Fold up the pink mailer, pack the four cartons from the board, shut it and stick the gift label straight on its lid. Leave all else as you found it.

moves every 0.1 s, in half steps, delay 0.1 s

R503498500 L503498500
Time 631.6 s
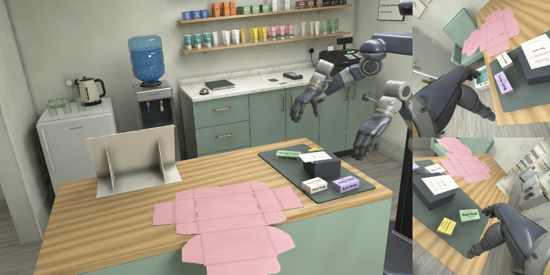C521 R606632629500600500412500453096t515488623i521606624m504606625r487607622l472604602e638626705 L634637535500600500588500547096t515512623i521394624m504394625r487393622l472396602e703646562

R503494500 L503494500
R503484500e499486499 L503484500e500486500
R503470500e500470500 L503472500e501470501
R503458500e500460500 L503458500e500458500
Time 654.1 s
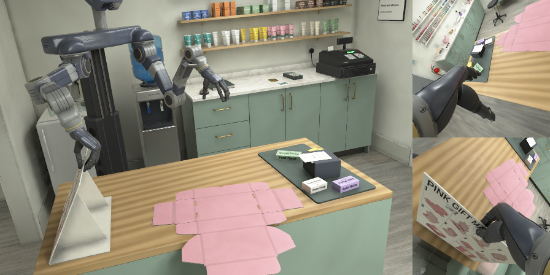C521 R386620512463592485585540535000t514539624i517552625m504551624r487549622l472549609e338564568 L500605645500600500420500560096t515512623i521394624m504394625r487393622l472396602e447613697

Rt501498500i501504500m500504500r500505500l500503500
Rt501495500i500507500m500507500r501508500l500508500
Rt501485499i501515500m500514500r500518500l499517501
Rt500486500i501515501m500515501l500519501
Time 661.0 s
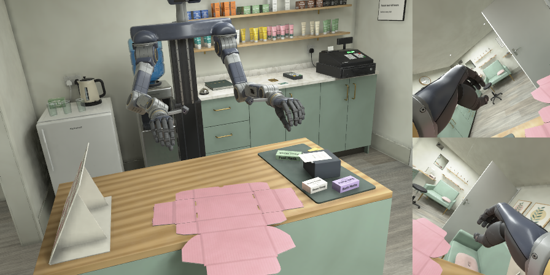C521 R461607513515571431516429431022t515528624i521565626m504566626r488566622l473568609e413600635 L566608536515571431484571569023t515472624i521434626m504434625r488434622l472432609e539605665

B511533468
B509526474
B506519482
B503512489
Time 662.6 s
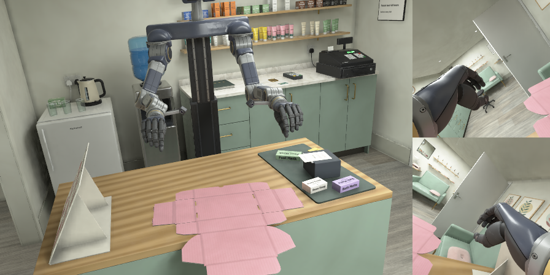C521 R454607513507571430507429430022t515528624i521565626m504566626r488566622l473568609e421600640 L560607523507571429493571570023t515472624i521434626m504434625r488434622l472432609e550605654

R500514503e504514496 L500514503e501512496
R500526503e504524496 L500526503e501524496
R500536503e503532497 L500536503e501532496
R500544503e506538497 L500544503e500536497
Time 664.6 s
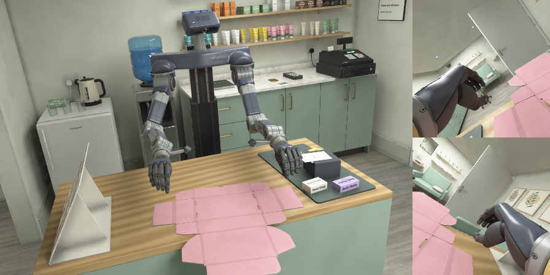C521 R454649513507571430507429429022t515528624i521565626m504566626r488566622l473568609e422640641 L561649523507571430493571570023t515472624i521434626m504434625r488434622l472432609e550645655

R499536501e503536497 L499538504e500536497
R499532501e501534496 L500530503e500536497
R500520503e497528494 L500520503e500530494
R500508503e498514496 L500508503e500514494
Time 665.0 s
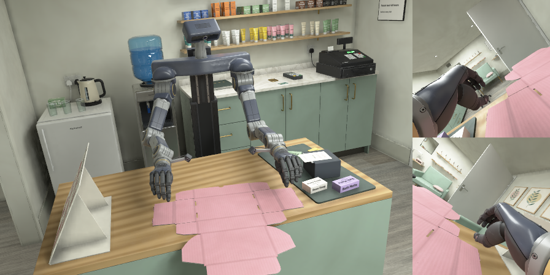C521 R454657513507571430507429430022t515528624i521565626m504566626r488566622l473568609e422649640 L560657523507571430493571570023t515472624i521434626m504434625r488434622l472432609e550654654

hold
hold
hold
hold
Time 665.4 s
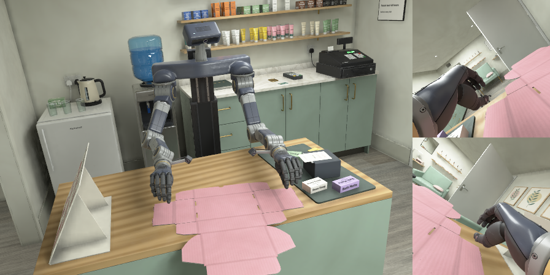C521 R454658513507571430507429430022t515528624i521565626m504566626r488566622l473568609e421651640 L560658523507571429493571570023t515472624i521434626m504434625r488434622l472432609e550656654

R500500503
Le510496498
Le525494499
Le535492500
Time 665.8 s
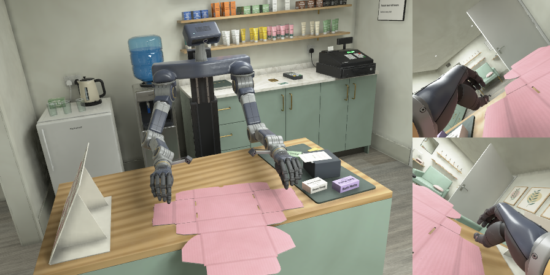C521 R454658513507571430507429430022t515528624i521565626m504566626r488566622l473568609e421651640 L560658523507571430493571570023t515472624i521434626m504434625r488434622l472432609e551656654

Le535488500
Le535486500
Le534486498
Le534484498
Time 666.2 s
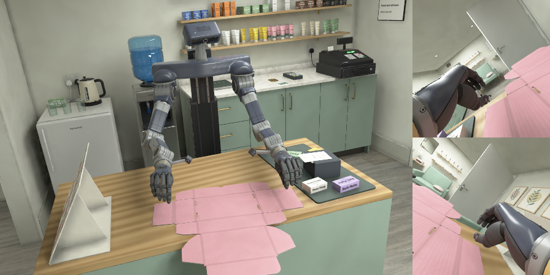C521 R454658513507571430507429430022t515528624i521565626m504566626r488566622l473568609e421651640 L560658523507571429493571570023t515472624i521434626m504434625r488434622l472432609e559654655

Le534480495
Le532478497
Le531478496
Le529476494
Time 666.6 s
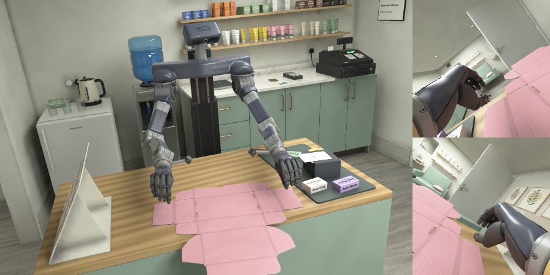C521 R454658513507571430507429430022t515528624i521565626m504566626r488566622l473568609e421651640 L560658523507571429493571570023t515472624i521434626m504434625r488434622l472432609e566651655

Le528474493
hold
hold
hold
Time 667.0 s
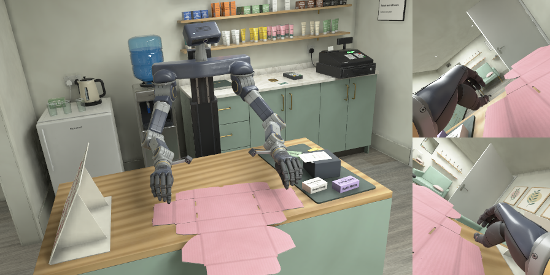C521 R454658513507571430507429430022t515528624i521565626m504566626r488566622l473568609e421651640 L561658523507571429493571570023t515472624i521434626m504434625r488434622l472432609e572647655

R497510503503500500500t500502499i500498499m500498499r500498500l500498500 L496510502503500500500t500499500i500502500r500502500l500502500
R494522503506500500500t500509498i500495499m500497499r500496500l500495500 L494522500506500500500t501492498i500505498m500502499r500505500l500505500
R493526505506500500500t500504499i500498499m500498499 L493526502506500500500t500497500i500504500m500503500r500503500l500503500
R493526505506500500500t501513496i500493498m500496498r500495500l500495500 L493524502504502501500t500494499i500504499m500502500r500505500l500505500
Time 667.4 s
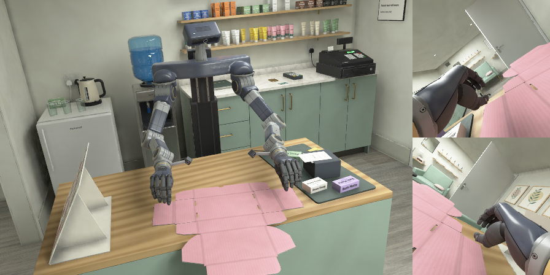C521 R453661513507572431507431428018t515531624i521563625m504564625r488564622l472566609e421651640 L560661523507572431493569572020t515470624i521436625m504434625r488436622l472434609e571647654

R494528503507500501500t500498501i500499500m500497500 L493526502507502501500t501484495i500509498m500504499
R494526503507500501500t500499502i500499501m500497501r500496500l500497500 L494526500507500501500t500498500i500504500m500505500r500504500l500504500
R496524504i500500502m500498502 L496526502506500500500t500501501
R496526504503502500500t500501501i500498501m500497501 L496526502t499506503m500503501
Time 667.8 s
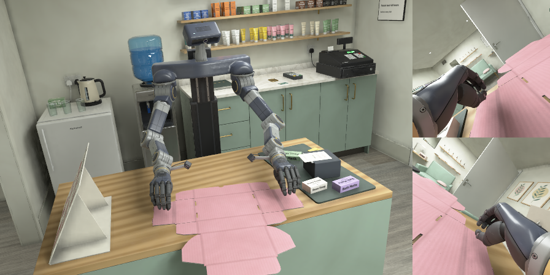C521 R452667513506576435507435425011t515535623i521560625m504560625r488559622l472561609e420651640 L559667523506575435493566575001t516458621i521444624m504439624r488441622l472439609e570647653

R499530504t500506498i500497499m500498499 L497528503503500500500t500496499i500503499m500501499
R500526503t501516495i500492497m500495498 L499526504t500500501i500500501m500501500
R500516503t499500501i500499500m500499500 L502516504t501493498i500504499m500503499
Rt499494502 Lt501488495i499508497m500505499
